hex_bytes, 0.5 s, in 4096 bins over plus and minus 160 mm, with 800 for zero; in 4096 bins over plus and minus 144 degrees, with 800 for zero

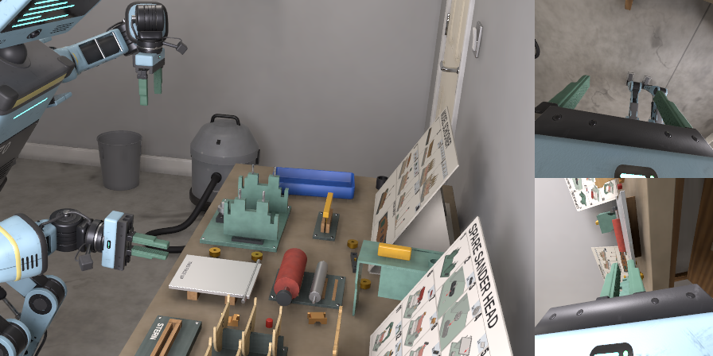R -186 704 1299, 98 9 -16, -10 100 -2, 14. L -294 541 1879, 0 100 0, -16 0 -99, 110. Base. Camera 752, 2 38 92, 100 -4 0

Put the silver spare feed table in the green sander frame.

8058BA892846807811DE9800800800800800800000800800800
